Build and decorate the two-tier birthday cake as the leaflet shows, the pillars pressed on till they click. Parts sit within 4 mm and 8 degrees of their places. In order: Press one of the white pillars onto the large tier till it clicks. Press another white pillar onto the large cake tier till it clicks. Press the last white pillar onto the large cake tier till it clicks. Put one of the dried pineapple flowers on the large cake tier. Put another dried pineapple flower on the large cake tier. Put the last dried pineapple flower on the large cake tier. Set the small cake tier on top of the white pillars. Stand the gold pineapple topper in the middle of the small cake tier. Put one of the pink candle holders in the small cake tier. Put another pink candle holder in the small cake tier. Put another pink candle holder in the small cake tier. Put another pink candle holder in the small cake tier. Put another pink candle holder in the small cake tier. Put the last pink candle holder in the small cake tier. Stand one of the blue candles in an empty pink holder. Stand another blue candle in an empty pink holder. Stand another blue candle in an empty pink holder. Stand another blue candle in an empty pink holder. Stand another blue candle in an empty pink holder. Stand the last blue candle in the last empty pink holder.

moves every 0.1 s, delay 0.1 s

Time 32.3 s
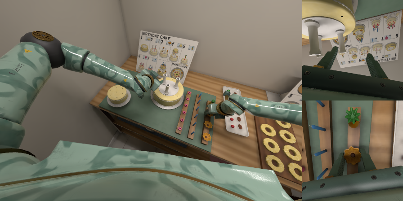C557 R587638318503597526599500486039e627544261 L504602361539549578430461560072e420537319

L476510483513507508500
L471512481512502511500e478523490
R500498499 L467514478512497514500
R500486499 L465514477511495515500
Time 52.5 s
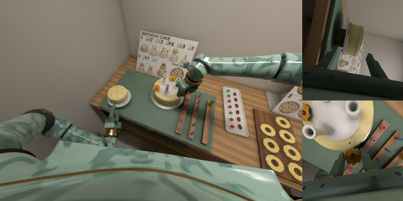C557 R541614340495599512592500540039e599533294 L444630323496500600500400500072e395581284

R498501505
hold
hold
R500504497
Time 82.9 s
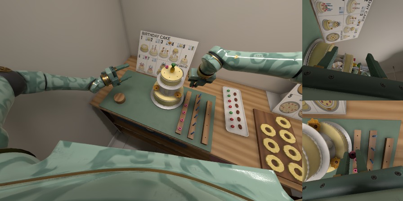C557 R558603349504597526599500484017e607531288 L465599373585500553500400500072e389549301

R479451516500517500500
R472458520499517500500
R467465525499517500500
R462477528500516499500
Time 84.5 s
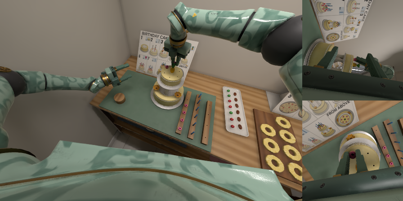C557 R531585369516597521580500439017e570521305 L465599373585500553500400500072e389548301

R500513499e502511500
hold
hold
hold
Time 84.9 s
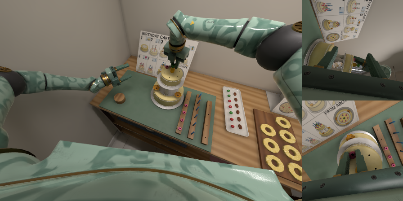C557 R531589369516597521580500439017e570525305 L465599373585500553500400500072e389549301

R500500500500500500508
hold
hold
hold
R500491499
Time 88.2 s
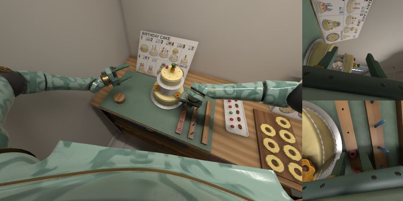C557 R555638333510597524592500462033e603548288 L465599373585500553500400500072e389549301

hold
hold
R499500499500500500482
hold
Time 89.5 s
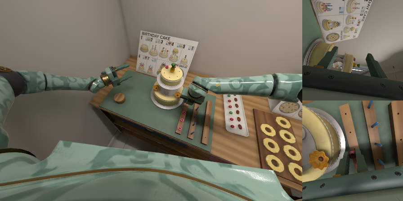C557 R553625333511597524591500458017e604541289 L465599373585500553500400500072e389549301

R472454496499510500500
R469456497500510500500
R467457499500510500500e476481515
R466459502499510500500
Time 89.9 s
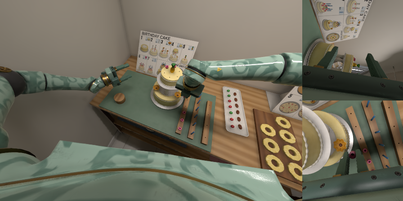C557 R542605332514597522584501446017e598531294 L465599373585500553500400500072e389549301

R465461507499509500500
R464463513500509500500
R466467522500510500500
R469472530500510500500
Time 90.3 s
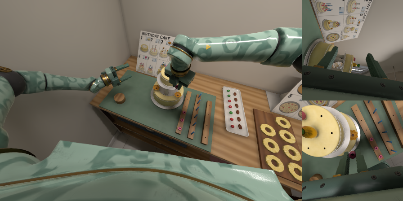C557 R526588336517597519574500433017e581521302 L465599373585500553500400500072e389549301

R476482539500510500500
R483490544500509500500
R491498540500507500500
R497502530501505500500
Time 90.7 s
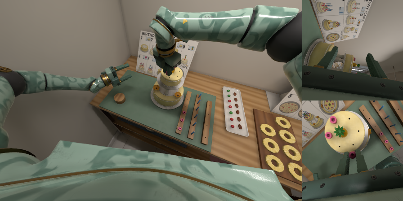C557 R518581350520597516565499424017e568519305 L465599373585500553500400500072e389549301

R500503517502503500500
hold
hold
hold
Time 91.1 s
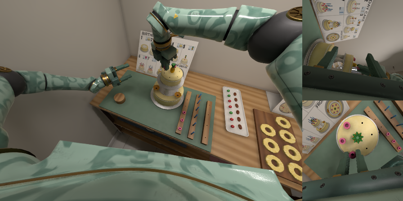C557 R517582358521597516561500421017e562520305 L465599373585500553500400500072e389549301

R501505501
R501511501
R500517501
R500518500
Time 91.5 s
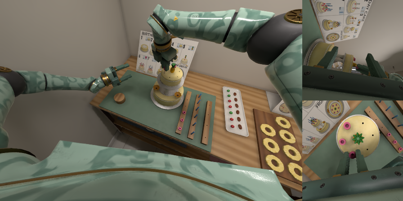C557 R517585359521597516561500421017e562523306 L465599373585500553500400500072e389549301

R500512500
hold
hold
hold
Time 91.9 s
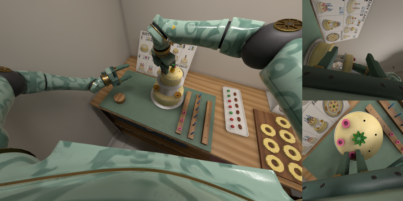C557 R517589359521597516561500421017e561525306 L465599373585500553500400500072e389549301

R501500500500500500508
hold
hold
hold
R500492499e501499500
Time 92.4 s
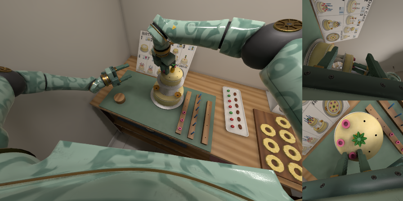C557 R517589359521597516561500421025e561525306 L465599373585500553500400500072e389549301

R500480498
R502475490499500501500
R505478476498500502500
R509491464497500503500
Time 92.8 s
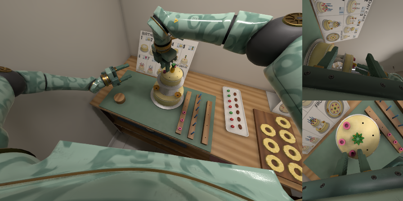C557 R517583357520597516561500421025e563522305 L465599373585500553500400500072e389549301

R514507455497500504500
R517521452496501504507
R518529453496501504500
R518534457496500504500e535527490
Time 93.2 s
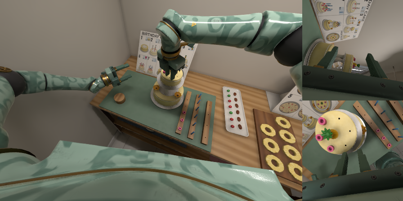C557 R522584341515598513561501421032e578522303 L465599373585500553500400500072e389549301

R520538461496500504500e533530488
R522541465496500503500e530532486
R523543470497500503500e530530483
R524545477497500504500
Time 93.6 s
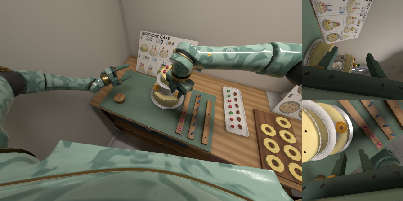C557 R531602323509599507561500421032e595536296 L465599373585500553500400500072e389548301

R526548484496500504500
R528548492496501504500
R528546500497501504500
R526541506498500504500
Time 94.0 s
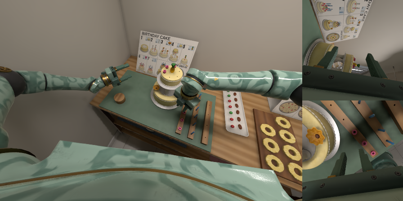C557 R540619318504600503561500421032e602545290 L465599373585500553500400500072e389549301

R521532509498500503500
R514520508
R506509504
hold
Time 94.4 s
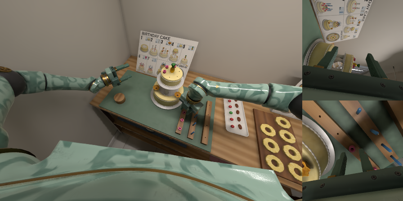C557 R550633321500600500561500421032e606552285 L465599373585500553500400500072e389549301

hold
hold
hold
R499510500
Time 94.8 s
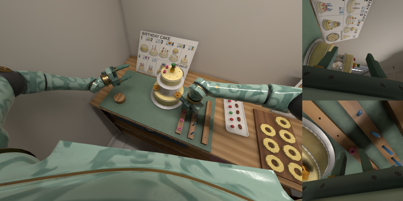C557 R550633321500600500561500421032e606552285 L465599373585500553500400500072e389549301

R499519500
R500517499
R500507500
hold
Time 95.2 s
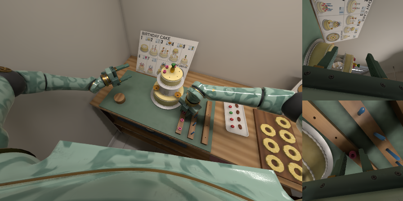C557 R550639321500600500561500421032e605555285 L465599373585500553500400500072e389549301

hold
R500500499500500500482
hold
hold
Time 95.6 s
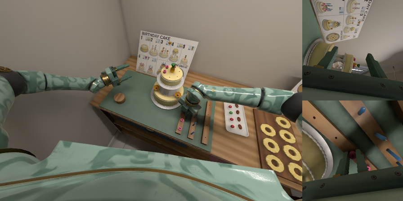C557 R549639321500600500561500421017e604555285 L465599374585500553500400500072e389549301

hold
R500497500
R500487500
R499475501
R499462503
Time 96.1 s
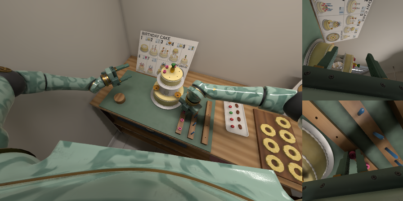C557 R549636321500600500561500421017e605554285 L465599373585500553500400500072e389549301

R498453507
R496449512
R494449516
R494449520
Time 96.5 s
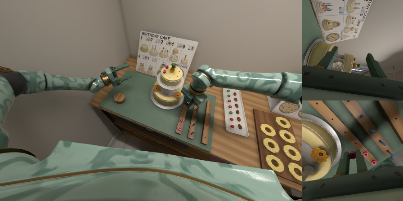C557 R548614325500600500561500421017e606541288 L465599374585500553500400500072e389549301

R493450522
R492452525
R491455527500499500500
R490458533
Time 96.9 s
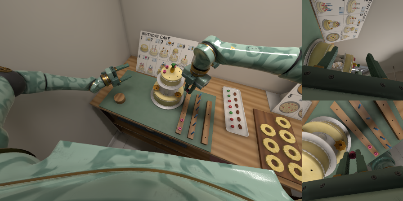C557 R545595336500600500561500421017e601530292 L465599373585500553500400500072e389549301

R488463536
R486472542
R486481544
R488492539
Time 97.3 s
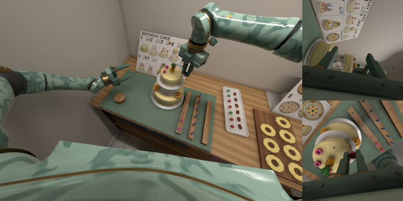C557 R540582353500600499561499421017e587523300 L465599373585500553500400500072e389549301

R491499529
R495502516
R499501505
hold
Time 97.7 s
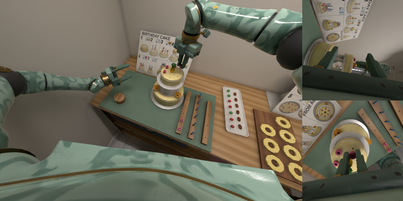C557 R537582361500600500561500421017e579523303 L465599373585500553500400500072e389549301

hold
R501506499
R501513499
R501518499
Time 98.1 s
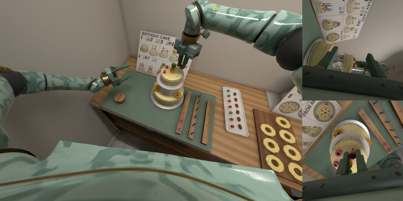C557 R537584361500600500561500421017e579523303 L465599374585500553500400500072e389549301

R500519500
R500512500
hold
hold
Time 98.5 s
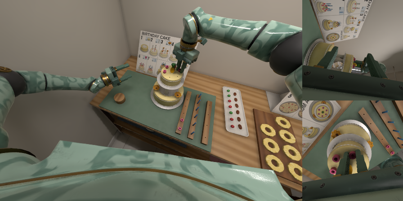C557 R537590361500600500561500421017e579527303 L465599374585500553500400500072e389549301

R500500499500500501508
hold
hold
hold
R500492500
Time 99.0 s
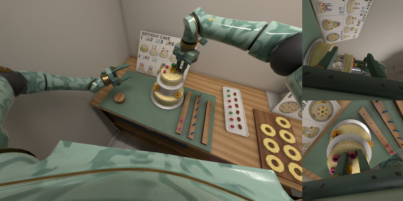C557 R537590361500600500561500421025e580527303 L465599373585500553500400500072e389549301

R501480500e500491500
R501465499501497499500e501484499
R502453498501492499500e502473496
R504449495502489499500e506470494
